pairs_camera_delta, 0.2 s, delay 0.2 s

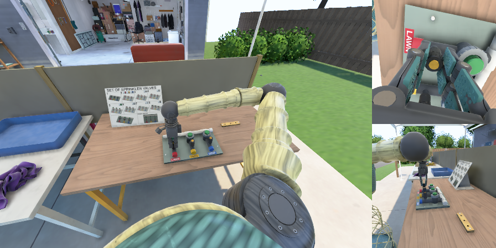R -74 112 727, 0 76 66, -9 -65 75, 24. Base. Head -41 41. Camera 660, 0 -76 -65

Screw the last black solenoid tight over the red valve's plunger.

position x=+0 y=+0 z=+0 rotation rx=-0.1 ry=+35.3 rz=+30.5 grip=-5 | base forward=+0 left=+0 turn_left=+0.0 | head pan=+0.1 tilt=+0.0
